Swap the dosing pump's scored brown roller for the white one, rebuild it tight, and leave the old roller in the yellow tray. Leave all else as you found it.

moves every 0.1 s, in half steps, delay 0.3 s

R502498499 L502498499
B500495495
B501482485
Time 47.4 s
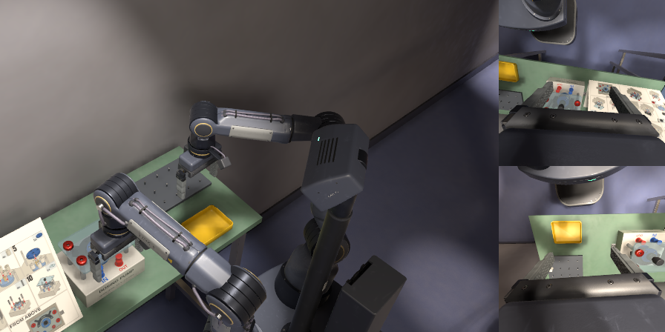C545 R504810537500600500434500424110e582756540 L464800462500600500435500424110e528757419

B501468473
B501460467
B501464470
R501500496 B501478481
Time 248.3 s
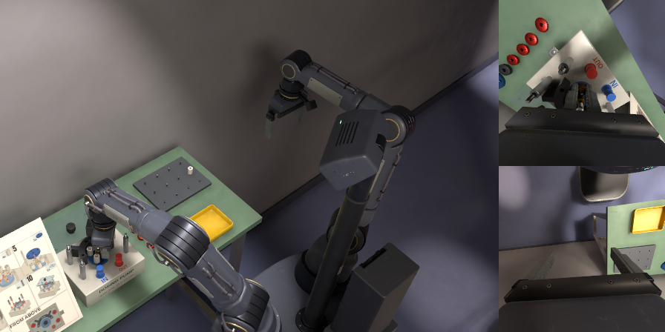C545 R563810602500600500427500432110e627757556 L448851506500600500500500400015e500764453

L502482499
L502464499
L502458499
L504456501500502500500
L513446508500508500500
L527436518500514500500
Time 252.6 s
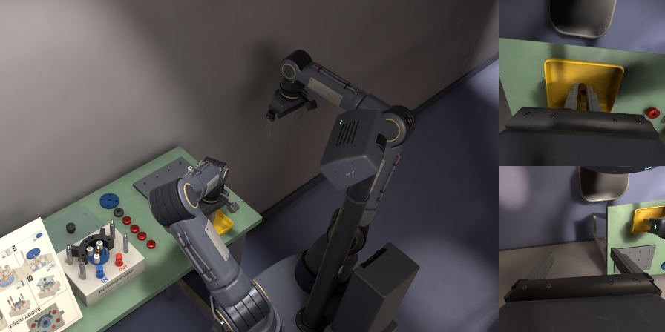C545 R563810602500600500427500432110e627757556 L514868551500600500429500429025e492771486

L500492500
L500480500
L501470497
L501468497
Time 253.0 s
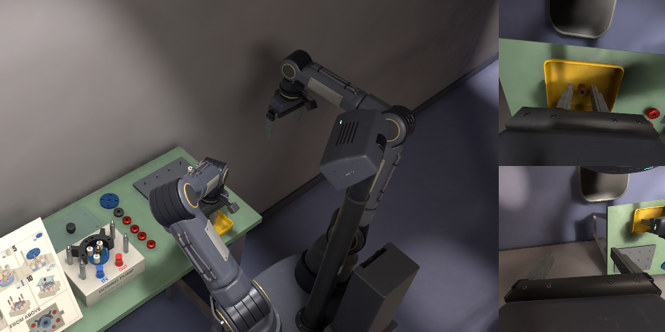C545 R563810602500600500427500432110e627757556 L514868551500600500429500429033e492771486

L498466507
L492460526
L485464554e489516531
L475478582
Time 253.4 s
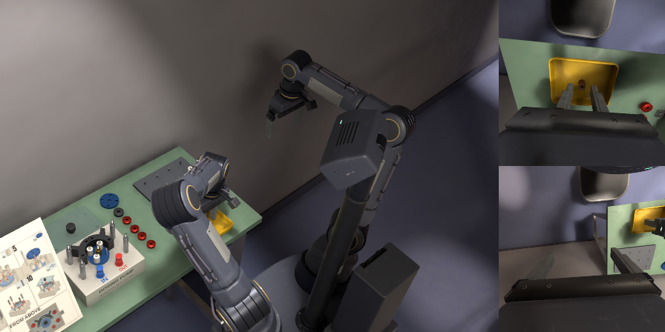C545 R563810602500600500427500432110e627757556 L514861552500600500429500429033e494769484

L469490600
L467496602
L469500601
L468500604
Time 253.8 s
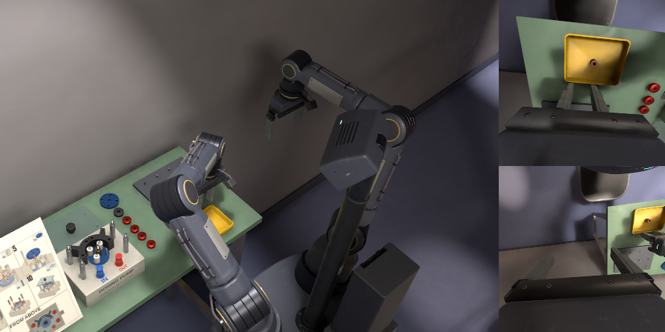C545 R563810602500600500427500432110e627757556 L509856568501600499429500429033e492775495

L469500600
L472502592
L477504575
L484508552
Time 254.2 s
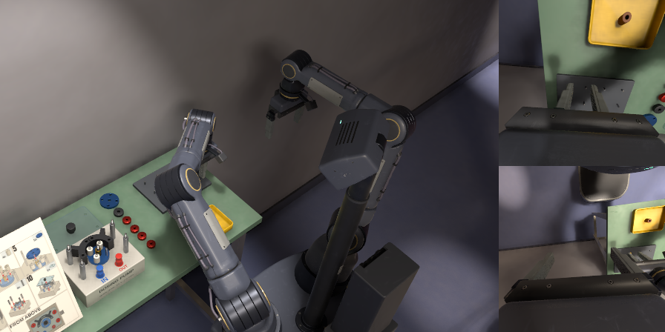C545 R563810602500600500427500432110e627757556 L502856591501600499430500429033e494786514

L491506529
L495502510
hold
hold
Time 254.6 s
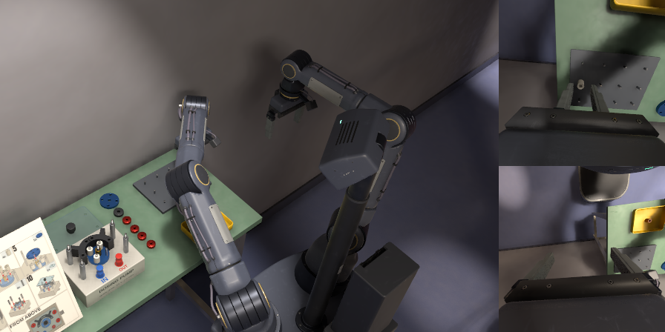C545 R563810602500600500427500432110e627757556 L498858604500600499430499429033e499796526

hold
hold
hold
L499498496
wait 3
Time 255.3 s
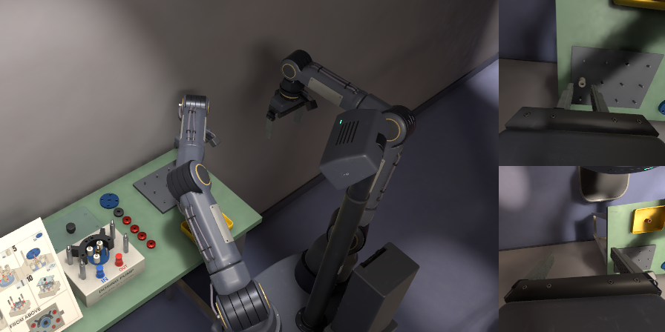C545 R563810602500600500427500432110e627757556 L498858604500600499430500429033e499796526

L501510497e491510499
L501522496
L501526496
L499524498
L499526498
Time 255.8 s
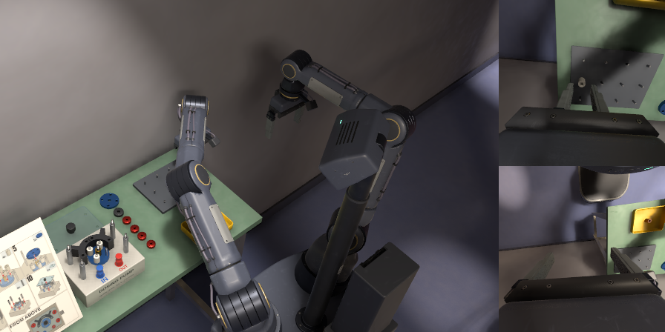C545 R563810602500600500427500432110e627757556 L498859604500600499430500429033e497797525

L501524497
L501514497
hold
hold
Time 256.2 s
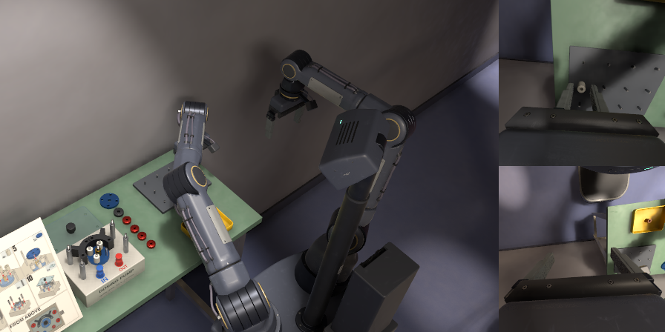C545 R563810602500600500427500432110e627757556 L497865604500600499430499429033e496799526

L501496497502500499468
hold
L499498498
hold
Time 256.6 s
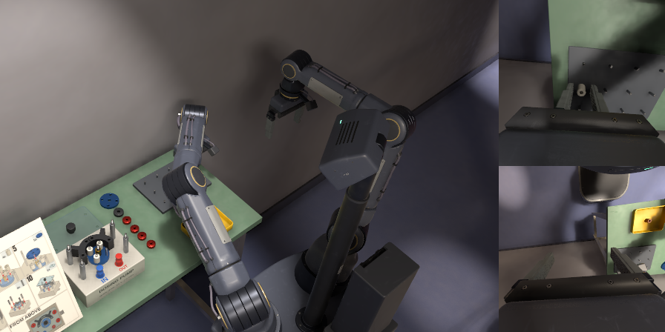C545 R563810602500600500427500432110e627757556 L498867604500600499430500429033e496798526

hold
hold
hold
hold
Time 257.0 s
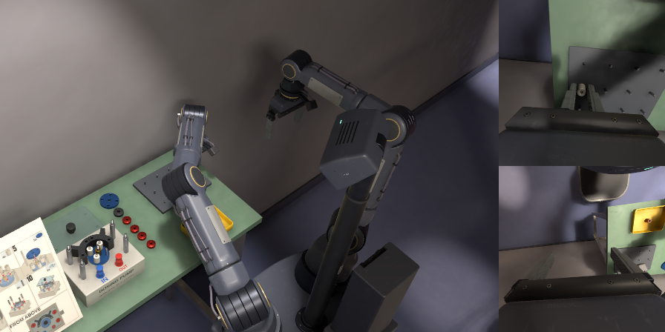C545 R563810602500600500427500432110e627757556 L497866604500600500430500429015e496798526

L501480497
L501460497
L501436497500494500500
L499418498500488500500
L497396492500484500500
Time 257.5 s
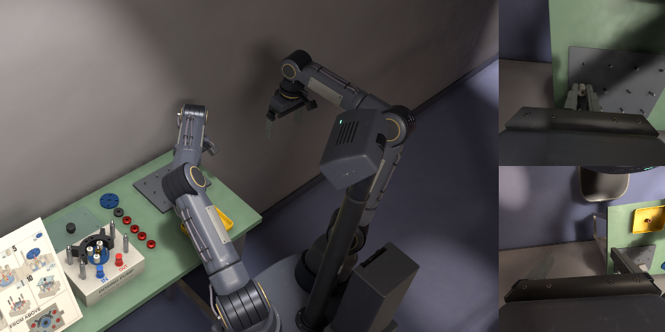C545 R563810602500600500427500432110e627757556 L498864604500600500430500429015e497797525

L494386481500482500500
L477402451500480500500
L459428417498478501500e467448427
L447462394498478501500e449446401
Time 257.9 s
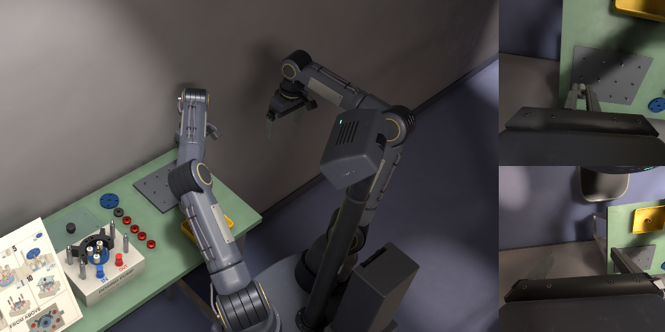C545 R563810602500600500427500432110e627757556 L497845603500600500437500423015e502791524

L444486386500480500500
L445498383499480498500
L445498382499480498500
L444498386500480500500
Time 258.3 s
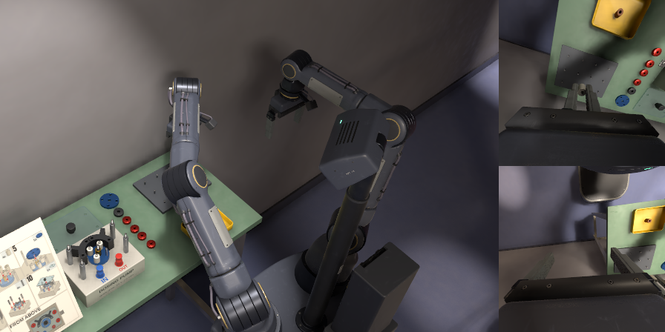C545 R563810602500600500427500432110e627757556 L488831585499600500450500413015e493778503

L443500382498478501500
L443500384497480499500e506476407
L443498382500480500500e513480409
L443498384500480500500
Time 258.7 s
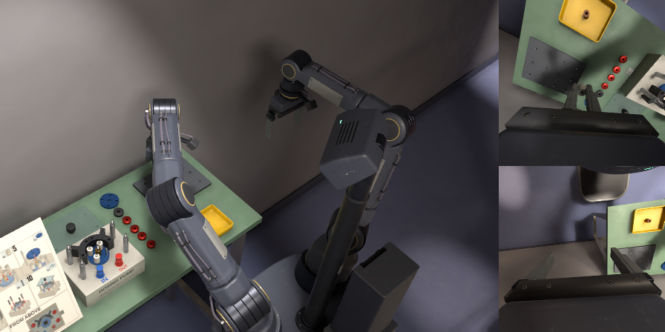C545 R563810602500600500427500432110e627757556 L475831560500600500464500407015e491770480

L443498384498480501500
L443498384500478500500
L446502385500478500500
L452520398498480501500
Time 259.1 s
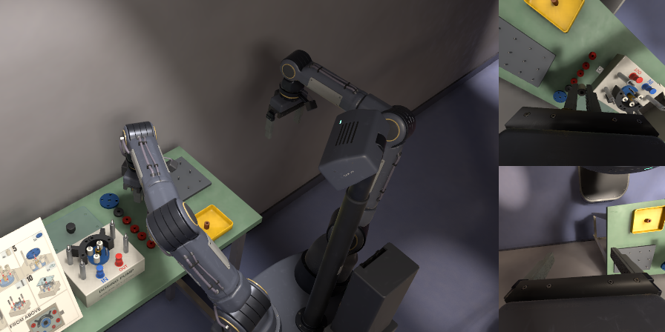C545 R563810602500600500427500432110e627757556 L462832534500600500479500402015e496765461

L458538413498482501500
L472546444500486500500
L490540476500492500500
L500522494
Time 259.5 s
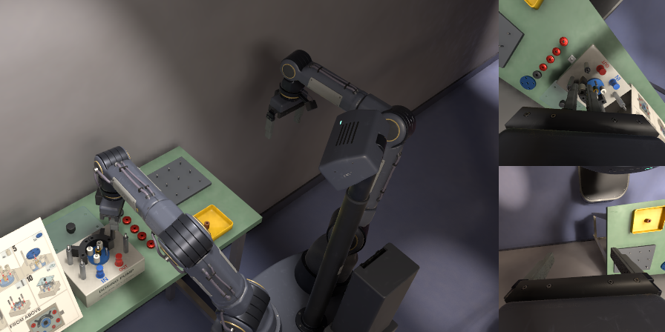C545 R563810602500600500427500432110e626757556 L451835511500600500495500400015e502763452

hold
hold
L502498499
hold
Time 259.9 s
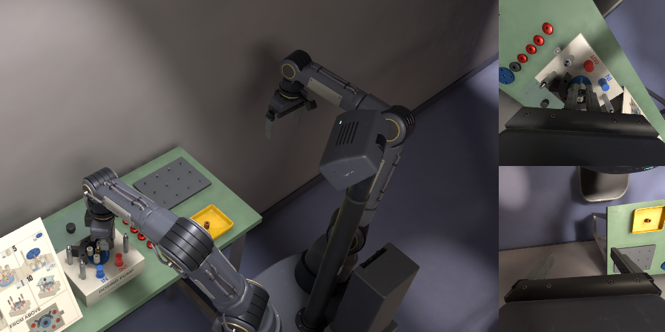C545 R563810602500600500427500432110e626757556 L448842505500600500500500400015e502763452

hold
hold
L503500501
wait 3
L502506499
L502516499
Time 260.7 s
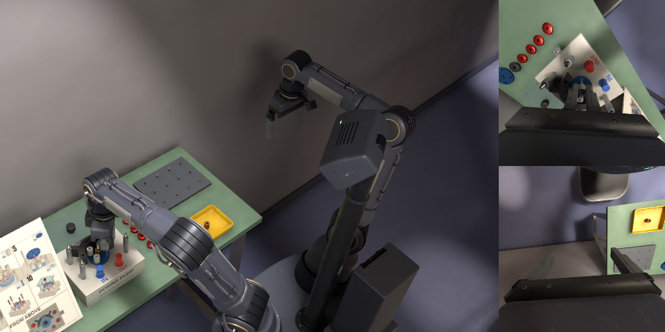C545 R563810602500600500427500432110e626757556 L448842506500600500500500400015e502763452

L502520499
L502520499
L501526497
L497534497
L499524498
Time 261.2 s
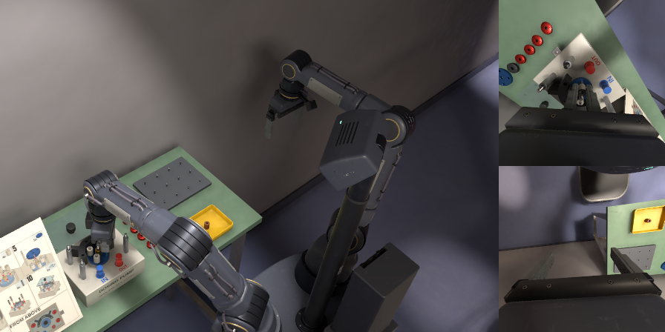C545 R563810602500600500427500432110e626757556 L449844506500600500500500400015e501763452

L502516499
L504510499
hold
hold
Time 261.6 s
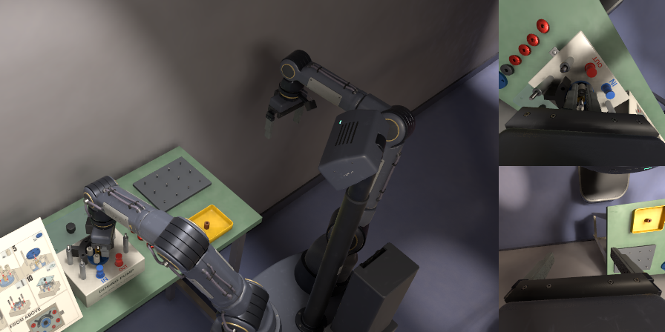C545 R563810602500600500427500432110e626757556 L448850506500600500500500400015e499764453

hold
L501498497500498500512
hold
hold
hold
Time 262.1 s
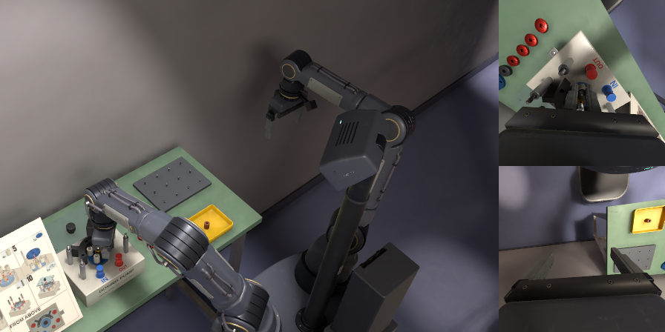C545 R563810602500600500427500432110e626757556 L448851506500600500500500400015e499764453

hold
hold
L500492500
L500480500
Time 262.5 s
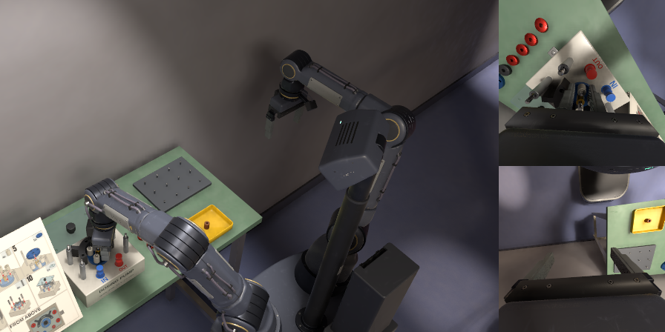C545 R563810602500600500427500432110e626757556 L448851506500600500500500400027e499764453

L502470499
L504466499
L502454506500506500540
L500436517500514500540
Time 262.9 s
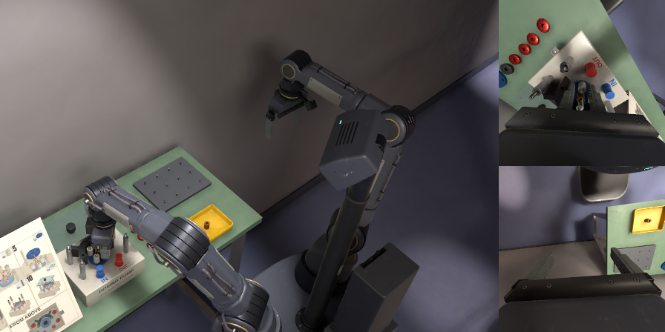C545 R563810602500600500427500432110e627757556 L448848506500600500501500400027e500764452

L495434546500520500540
L489446584500526500537
L484470613500530500500e430536562
L483488624500530500500
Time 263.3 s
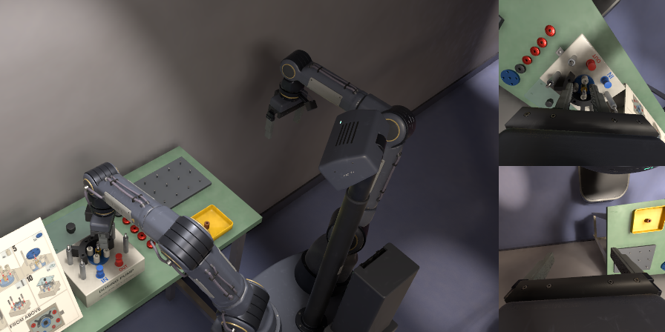C545 R563810602500600500427500432110e626757556 L448835510500600500492500400049e500764454

L484498626500530500500
L485500628500530500500
L484506626501530502500
L483516622501530502500
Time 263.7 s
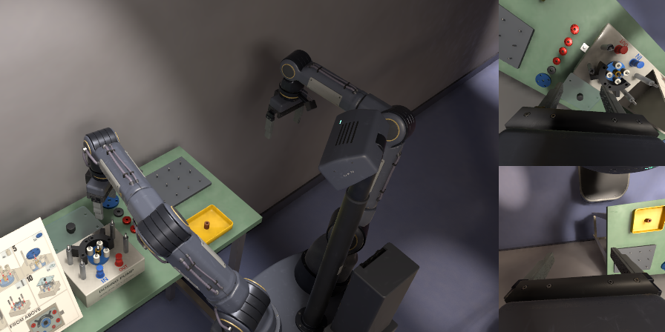C545 R563810602500600500427500432110e627757556 L444831537501600500469500405072e486773471

L486542608501530502500
L490582575503530501500
L493608541503530501500
L496614514501528502500
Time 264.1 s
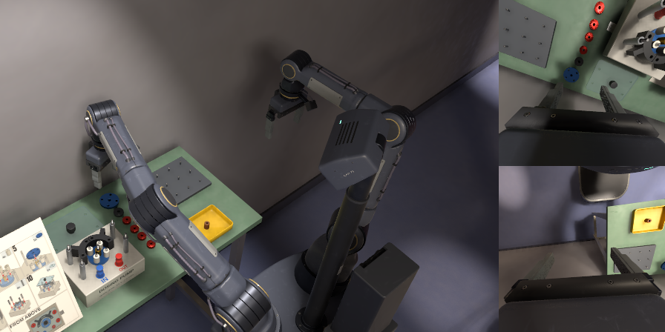C545 R563810602500600500427500432110e627757556 L440836563501600499449499414072e480787496

L500596500500522500500e474532492
L501570496502516499500
L501540497502508499500
L501514497
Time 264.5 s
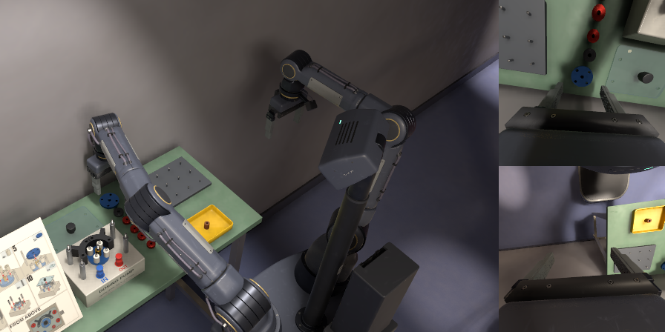C545 R563810602500600500427500432110e627757556 L439859569500600499432499426072e475795499

L502502499501502502500
hold
L502498499500500500500
L501504497
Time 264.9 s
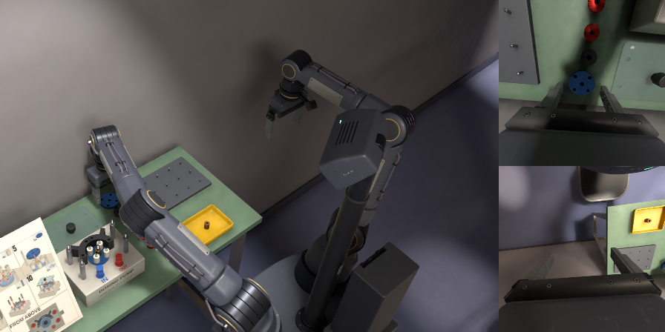C545 R563810602500600500427500432110e627757556 L439864568500600500429500429072e474797498

L501516497
L502526499
L502528499
L503522497
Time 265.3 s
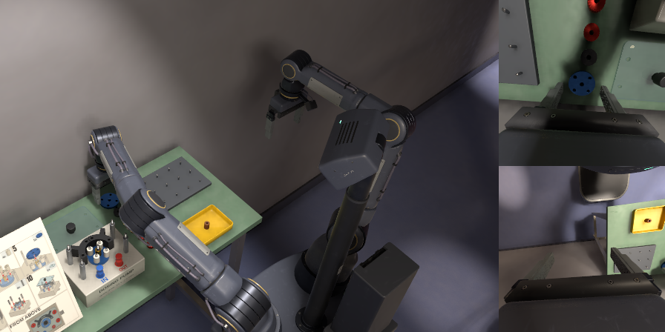C545 R563810602500600500427500432110e627757556 L439866568500600500429500429072e474797498

hold
L501500497
hold
L500498500500500500460
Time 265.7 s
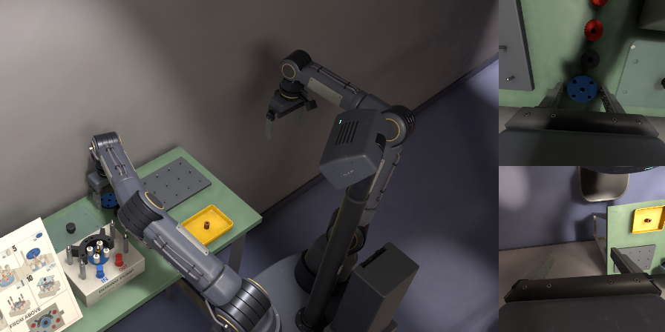C545 R563810602500600500427500432110e627757556 L439871568500600500429500429072e473798498

L500498500500500500460
L501498497500500500460
hold
hold
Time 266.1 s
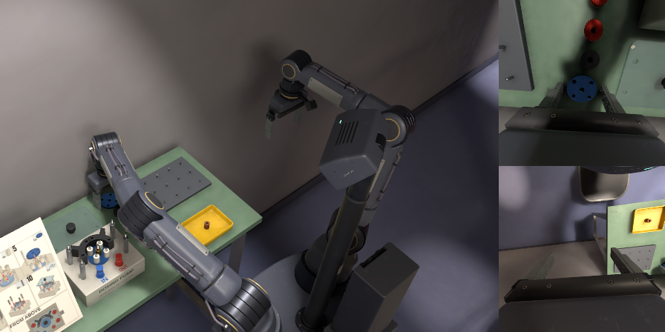C545 R563810602500600500427500432110e627757556 L439871568500600500429500429072e473799499

L502498499500500500460
L502498499500500500490
L502498499500500500490
L501498497500500500490
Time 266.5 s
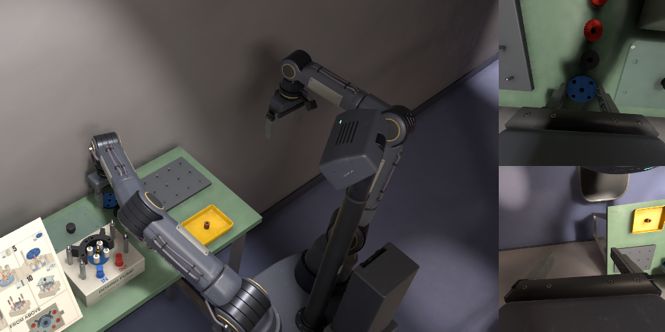C545 R563810602500600500427500432110e627757556 L439871568500600500429500429057e473798499

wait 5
L500482500
L500460500
L502438499
L504418499
L501396497
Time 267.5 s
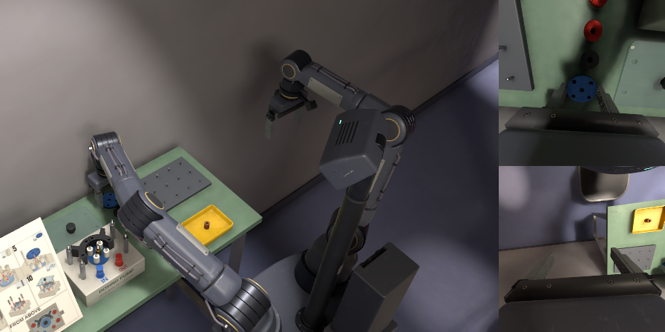C545 R563810602500600500427500432110e627757556 L439868568500600499429500429057e474797499

L501384491
L504386467
L506402437
L507440403e504446408
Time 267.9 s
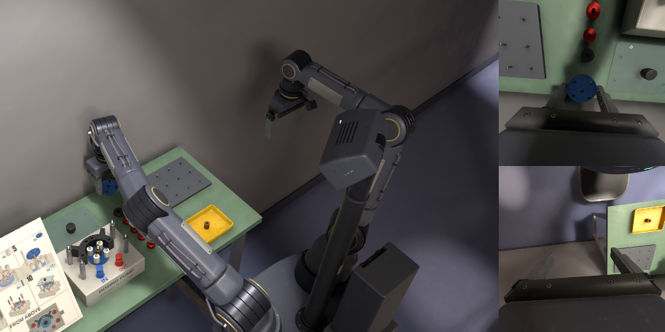C545 R563810602500600500427500432110e627757556 L439849568500600500429500429057e478792500

L508474381e506446382
L507492373
L508496370
L509498372500498500500
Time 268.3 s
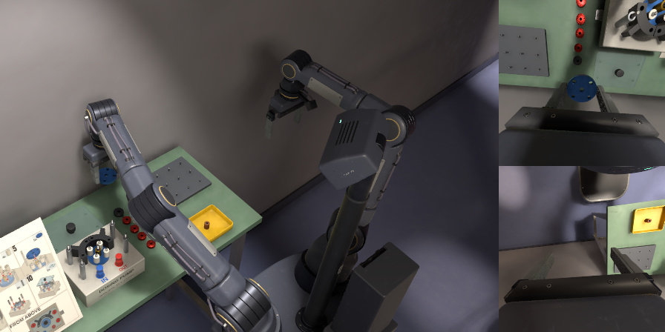C545 R563810602500600500427500432110e627757556 L440832552500600500429500429057e480780482

L510502374
L510514382
L509526396
L505534435
